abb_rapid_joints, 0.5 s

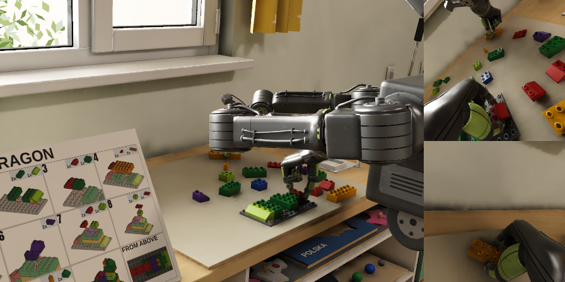R joints 76 15 -80 46 44 -56 83, 737 -143 30, 19 27 -94, 83 -56 0, 17, tips 15 23 125, 15 66 126, 6 43 74, -10 40 66, -21 39 60. L joints 79 11 -98 120 41 -101 109, 373 -34 38, 0 1 -100, -100 -2 0, 15, tips 15 -26 124, 16 -67 125, 6 -45 63, -10 -42 56, -22 -42 51. Torso joints 297. Base. Camera -398 1085 558, 67 -69 -28, -70 -71 6
T_ROB_R: MoveAbsJ [75.9,14.6,-80.2,45.5,44.4,-55.6,82.6], vmax, fine, tool0;
T_ROB_R: g_MoveTo 16.5;
T_ROB_R: Set_thumb [14.8,23.3,124.6];
T_ROB_R: Set_index [14.8,66.4,126.1];
T_ROB_R: Set_middle [6.0,43.1,74.2];
T_ROB_R: Set_ring [-9.7,40.0,66.0];
T_ROB_R: Set_little [-20.9,39.0,59.6];
T_ROB_L: MoveAbsJ [79.1,10.6,-97.5,120.0,41.1,-101.1,109.0], vmax, fine, tool0;
T_ROB_L: g_MoveTo 15.0;
T_ROB_L: Set_thumb [15.5,-25.6,124.0];
T_ROB_L: Set_index [15.6,-66.5,125.2];
T_ROB_L: Set_middle [6.5,-44.7,63.1];
T_ROB_L: Set_ring [-10.5,-42.4,56.1];
T_ROB_L: Set_little [-22.0,-41.9,50.8];
Set_torso [297.0];
Set_base [0.0,0.0,0.0];

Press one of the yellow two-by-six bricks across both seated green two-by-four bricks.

T_ROB_R: MoveAbsJ [75.9,14.4,-80.2,45.3,44.5,-55.5,82.5], vmax, fine, tool0;
T_ROB_R: g_MoveTo 0.0;
T_ROB_R: Set_thumb [16.4,42.0,119.4];
T_ROB_R: Set_index [18.0,48.6,119.6];
T_ROB_R: Set_middle [6.0,43.3,69.2];
T_ROB_R: Set_ring [-9.6,40.0,60.9];
T_ROB_R: Set_little [-20.1,39.5,54.8];
T_ROB_L: MoveAbsJ [78.6,10.6,-98.1,119.6,40.3,-100.6,109.0], vmax, fine, tool0;
T_ROB_L: g_MoveTo 0.0;
T_ROB_L: Set_thumb [16.4,-42.4,120.0];
T_ROB_L: Set_index [17.9,-49.5,120.2];
T_ROB_L: Set_middle [6.5,-44.7,63.0];
T_ROB_L: Set_ring [-10.7,-42.6,55.9];
T_ROB_L: Set_little [-21.3,-41.1,51.4];
